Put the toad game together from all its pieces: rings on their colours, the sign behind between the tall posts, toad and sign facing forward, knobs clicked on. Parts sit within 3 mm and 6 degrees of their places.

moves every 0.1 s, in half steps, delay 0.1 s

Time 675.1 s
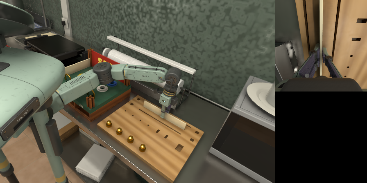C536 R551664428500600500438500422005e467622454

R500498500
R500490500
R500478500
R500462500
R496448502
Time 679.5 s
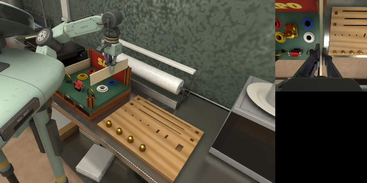C536 R477613448500600500578500438005e398591468

R500510500
R500512500
hold
hold
R500500500
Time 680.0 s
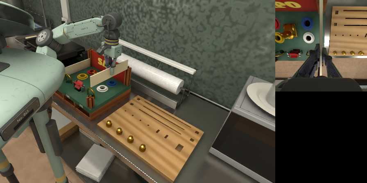C536 R476615448500600500578500438005e397592469

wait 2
R500510500
R500526500
R500544500
R500560500
R500554500
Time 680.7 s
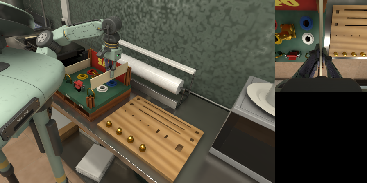C536 R477622448500600500578500438005e396597471

R500538500e491512507
R500534500
R500542500
R500552500
R500558500
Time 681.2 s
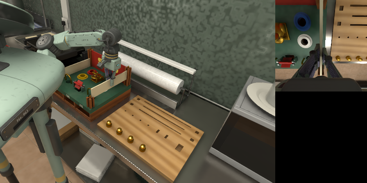C536 R477635449500600500578500438005e394602474

R500550500
R500530500
R500514500
hold
hold
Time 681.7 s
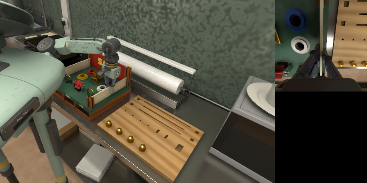C536 R477644449500600500578500438005e393606476

R500500500
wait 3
R500500500500500500510
R500500500500500500505
hold
hold
R500498500500500500507
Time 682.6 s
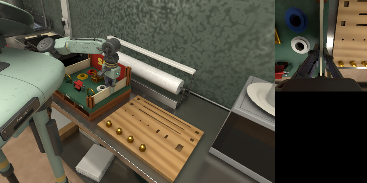C536 R477644449500600500578500438011e393606475

R500490500
R500478500
R500456496
R501436492500498500518
R501434476500494500500
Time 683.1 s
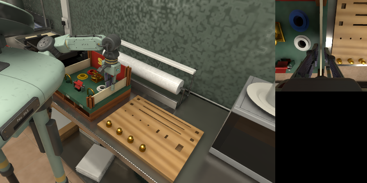C536 R477635448500600500579500438021e395602474

R503448456500488500500
R505476436500478500500
R505498420500470500500e527478489
R506518414500466502500e535490496
R506532414498466500500e548508505
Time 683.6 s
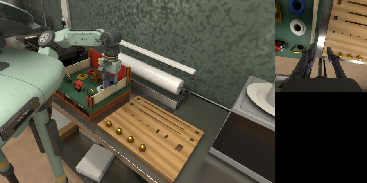C536 R478629430500600501590500457036e401594470

R506542414498466500500e559524513
R505552416498466500500e565530511
R504560428498472500500e558526504
R503566438498478500500e544516501
R502560460498488500500e528512501
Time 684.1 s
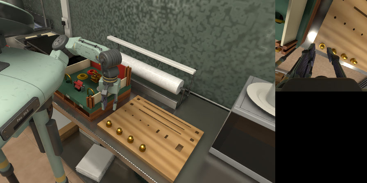C536 R479646408500600500599500485036e417599472

R502554478e523528509
R501540492e521538512
R500524498500500500500e515534512
R500510500e507518507
hold
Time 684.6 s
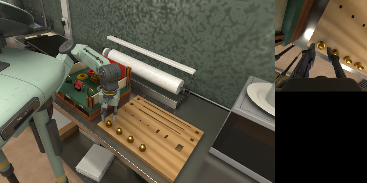C536 R480653406500600500599500485036e422606474

R500500500
hold
R500502500
R500510502
R500518502
R500528502
R500532500500500500496
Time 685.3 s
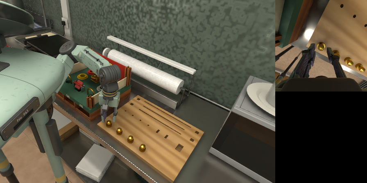C536 R480656406500600500599500485036e422608475

R500526500
R500516500
R500508500
hold
hold
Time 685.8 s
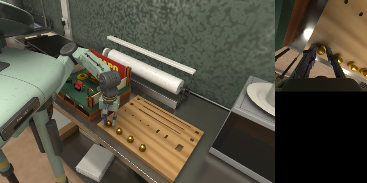C536 R480662406500600500599500485032e422609475

R500500500500500500478
hold
hold
hold
hold
hold
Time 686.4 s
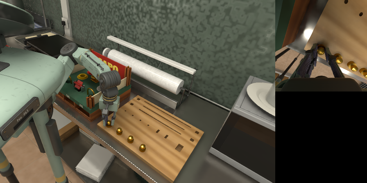C536 R480662406500600500599500485022e422609475

hold
hold
R500492500
R500480500
R498458504
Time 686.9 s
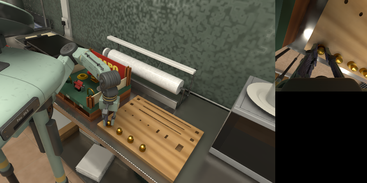C536 R480659406500600500599500485021e422609475

R497432510
R494414519
R488406535
R480410552
R477420566
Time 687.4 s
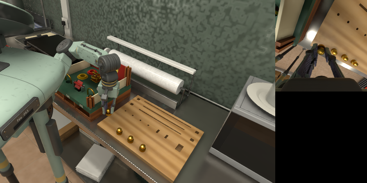C536 R477637414500600500599500485021e415603474

R471432579e443498506
R468446589e422486499
R465458595e416488497
R465468599e417490491
R465476601502500500500e415486484
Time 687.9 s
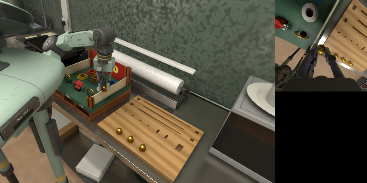C536 R468623438500600499599500485021e395601474

R464480603e423488483
R462482602e434488480
R462482604e444490482
R464480603e458492483
R464480603e464488482
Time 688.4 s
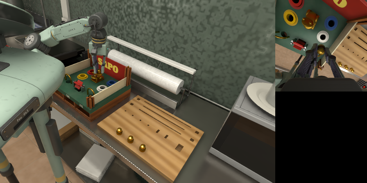C536 R458618463500600499599500485021e378599469

R464482603e470482479
R462482604e476478479
R462482604e486476480
R464480603e498476484
R464482603e507480489
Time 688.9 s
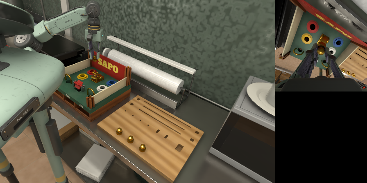C536 R447612494500600499599500485021e373593464

R464484605e517480494
R467486599e525482497
R469488595e530484497
R473496581e530492503
R478502566e527500507
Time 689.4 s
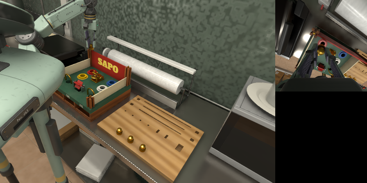C536 R438608518500600499599500486021e380589464

R487510541e513504506
R496518520
R501518506
hold
R500504500
